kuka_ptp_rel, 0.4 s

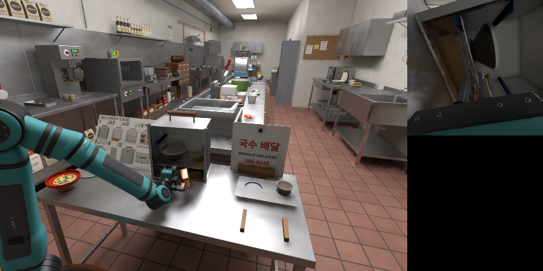R joints 60 1 137 119 66 -53, 509 -427 79, 99 -12 0, 0 0 100, 15. Base. Camera -412 -630 634, 93 5 -36, 6 -100 1

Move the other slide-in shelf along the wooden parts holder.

PTP_REL {A1 1.51, A2 -0.76, A3 0.78, A4 -1.31, A5 0.91, A6 0.49}
